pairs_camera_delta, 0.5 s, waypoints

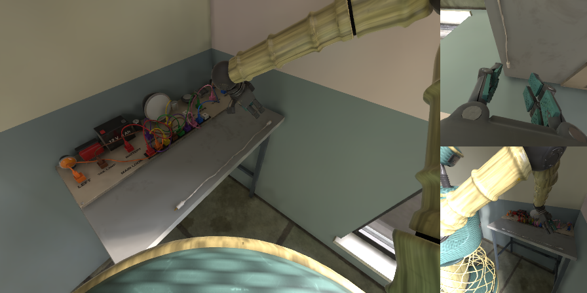R 138 -158 755, 53 28 80, -54 -62 57, 54. Base. Camera 566, 0 -68 -74

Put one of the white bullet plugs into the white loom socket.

position x=+79 y=+5 z=+56 rotation rx=+9.1 ry=-1.6 rz=-17.7
